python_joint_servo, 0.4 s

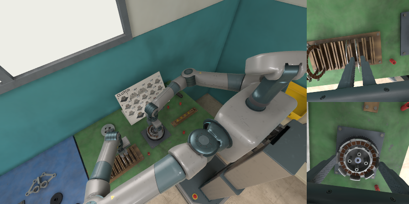R joints 74 -16 -98 83 75 -84 11, 427 248 94, 0 0 -100, -100 1 0, 122. L joints 88 89 -111 121 -103 71 34, 389 520 120, 0 0 -100, 0 -100 0, 16. Torso joints 816. Base. Camera -1 473 1065, 53 -30 -80, -57 -82 -8
right.servo_j([1.293, -0.284, -1.718, 1.444, 1.312, -1.474, 0.199])
right.gripper.move(0.122)
left.servo_j([1.541, 1.559, -1.936, 2.117, -1.790, 1.233, 0.595])
left.gripper.move(0.016)
torso.move(0.816)
base.move(0.000, 0.000, 0.000)

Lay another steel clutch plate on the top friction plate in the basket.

left.servo_j([1.541, 1.557, -1.936, 2.116, -1.788, 1.232, 0.585])
left.gripper.move(0.000)
